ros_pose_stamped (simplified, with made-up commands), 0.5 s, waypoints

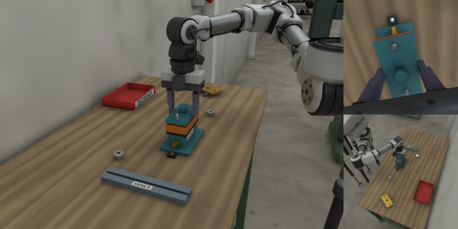R 597 -14 980, -1 0 -100, -100 0 1, 60. Base. Camera 347 662 1316, 35 -83 -43, -92 -38 -2
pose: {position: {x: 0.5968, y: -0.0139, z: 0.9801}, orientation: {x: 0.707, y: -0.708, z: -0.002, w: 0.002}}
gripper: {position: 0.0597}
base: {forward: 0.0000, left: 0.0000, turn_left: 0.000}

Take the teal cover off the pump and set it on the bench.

pose: {position: {x: 0.6437, y: -0.0117, z: 1.0353}, orientation: {x: 0.707, y: -0.707, z: -0.002, w: 0.001}}
gripper: {position: 0.0497}
base: {forward: -0.0001, left: 0.0000, turn_left: 0.000}
